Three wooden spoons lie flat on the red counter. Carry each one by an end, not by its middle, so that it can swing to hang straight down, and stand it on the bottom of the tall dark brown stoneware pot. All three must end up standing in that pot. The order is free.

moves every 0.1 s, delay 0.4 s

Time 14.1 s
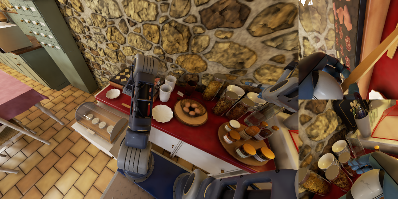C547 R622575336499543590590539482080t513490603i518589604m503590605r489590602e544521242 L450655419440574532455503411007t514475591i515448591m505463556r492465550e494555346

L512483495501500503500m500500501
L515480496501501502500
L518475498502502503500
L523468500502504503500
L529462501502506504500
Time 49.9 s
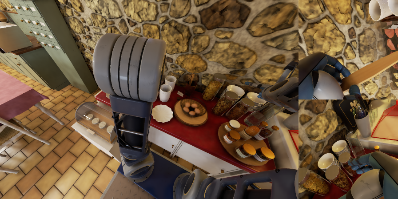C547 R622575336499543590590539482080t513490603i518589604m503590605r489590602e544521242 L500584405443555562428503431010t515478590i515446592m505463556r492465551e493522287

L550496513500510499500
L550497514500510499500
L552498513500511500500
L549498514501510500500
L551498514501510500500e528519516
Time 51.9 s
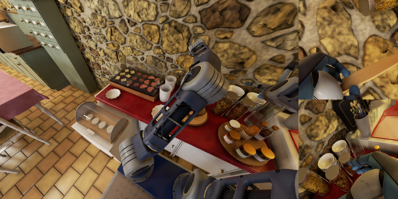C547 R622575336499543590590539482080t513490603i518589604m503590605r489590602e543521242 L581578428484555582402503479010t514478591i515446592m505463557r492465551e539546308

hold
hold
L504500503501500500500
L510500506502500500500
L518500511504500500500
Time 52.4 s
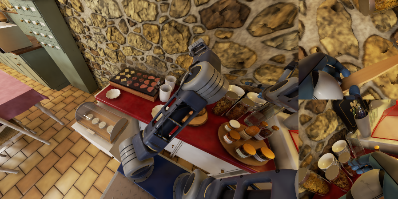C547 R622575336499543590590539482080t513490603i518589604m503590605r489590602e543521242 L581577428484555582402503479010t514478591i515446592m505463557r492465551e539546308

L524499516505500500500
L528500519506500500500
L530500521507500500500
L531502521506500499500
L529505520505500499500t499498499
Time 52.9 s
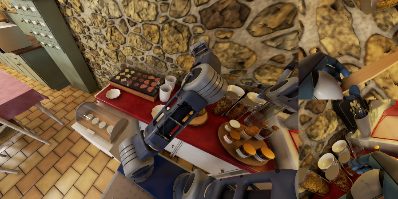C547 R622575336499543590590539482080t513490603i518589604m503590605r489590602e543521242 L585578431484552584402504479010t514478591i515446592m505463557r492465551e541550311

L525514516504500500500t499496498i501505498m500500499r500500499
L520523512m500500498
L511531507t500497499r500499498
L503536502t500499500i501504499r500500499e509512497
L501539499t500499499m500500501r500500501
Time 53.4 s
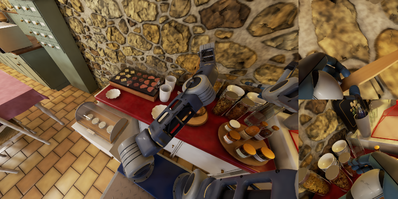C547 R621575336499543590590539482080t513490603i518589604m503590605r489590602e543521242 L601579442484544588402506479010t514478591i515446592m505463557r492465551e548569324

L500540500
L498539501t500498499
L498538501
L498532501
L499525501
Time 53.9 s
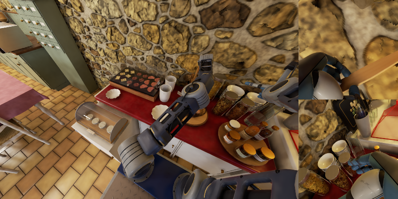C547 R622575336499543590590539482080t513490603i518589604m503590605r489590602e543521242 L607597446484542589402506479010t513477591i515446592m505463555r492465549e552580328

L498521500e499506505
L498520500e509515497
L499518500e513520494
L500514500
L499509503
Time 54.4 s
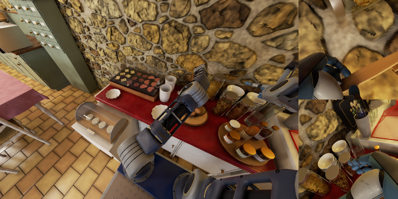C547 R621575336499543590590539482080t513490603i518589604m503590605r489590602e543521242 L607615447483542589403507479010t513477591i515446592m505463556r492465550e549581331

L498507508
L496503512
L496500512
L496500511e490512515
L497500508t501498499m500500501e495513509
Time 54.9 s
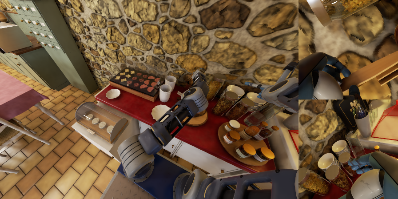C547 R621575336499543590590539482080t513490603i518589604m503590605r489590602e543521242 L607625448484542589402506479010t514477591i515446592m505463556r492465550e553589331

Li500504498
hold
hold
Lt501499499
Lt500499500i500502500
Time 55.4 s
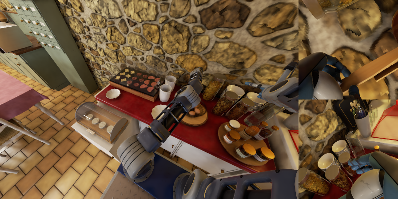C547 R622575336499543590590539482080t513490603i518589604m503590605r489590602e543521242 L605626454484542589402506479010t513477591i515446592m505463557r492465550e548593338

Lt500501500i500499500
Lt500503500i500497500
Lt500505500i500495499
Lt499509500i499491499m500500502r500501502
Lt500505500i499493500m500500503r500501503
Li499497500m500500504r500501504
Lt501499500
L499496496m500500502r500500502
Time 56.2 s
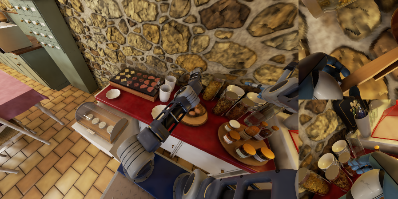C547 R621575336499543590590539482080t513490603i518589604m503590605r489590602e543521242 L605626454484542589402506479014t513480591i514443592m505463557r492465550e547594338

L500493492
L501489487e493473497
L502487482e489467497
L503482477499500500500e491465492
L502479471496501500500e498463481
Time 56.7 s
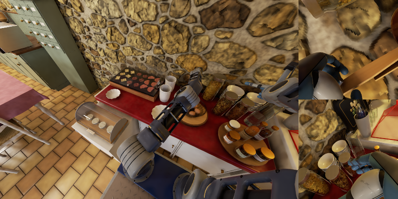C547 R621575336499543590590539482080t513490603i518589604m503590605r489590602e543521242 L605626454484542589402506479022t513485591i513437592m505463562r492466555e547592338

L500475466494501500500e507463469
L495474463492500500500e514467459
L491474463490500500500e515471456
L487473464490500500500e509473459
L485475465490500500500e503474464
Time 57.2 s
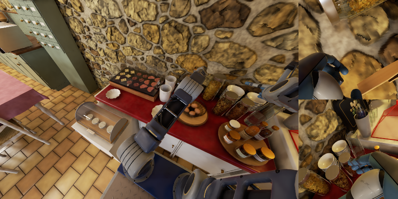C547 R622575336499543590590539482080t513490603i518589604m503590605r489590602e543521242 L607618444484544588402506479021t513484591i513437592m505463562r492466555e544575334

L485478467491499500500e499477469
L487480471492499500500e498481474
L490485478493500500500
L493490485495500501500
L496495492
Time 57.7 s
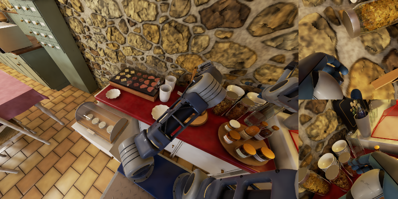C547 R621575336499543590590539482080t513490603i518589604m503590605r489590602e543521242 L603605425485558580402503480021t513484591i513437592m505463562r492466555e548558313

hold
hold
hold
hold
hold
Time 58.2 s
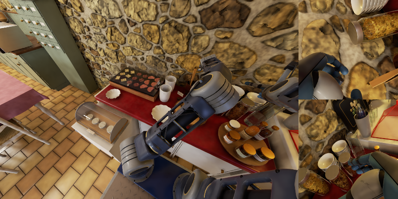C547 R622575336499543590590539482080t513490603i518589604m503590605r489590602e543521242 L599598414484566573402500479021t513484591i513437592m505463562r492466555e547552304

hold
hold
hold
hold
hold
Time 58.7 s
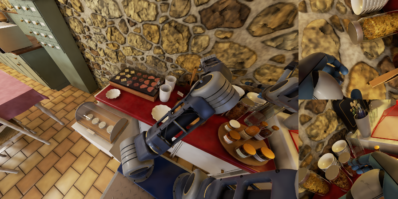C547 R622575336499543590590539482080t513490603i518589604m503590605r489590602e543521242 L598598414484566573402500479021t513484591i513437592m505463562r492466555e547552304

hold
hold
hold
hold
hold
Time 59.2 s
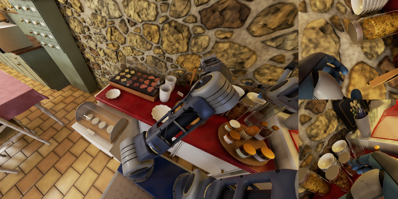C547 R622575336499543590590539482080t513490603i518589604m503590605r489590602e543521242 L598598414484566573402500479021t513484591i513437592m505463562r492466555e547552304

done
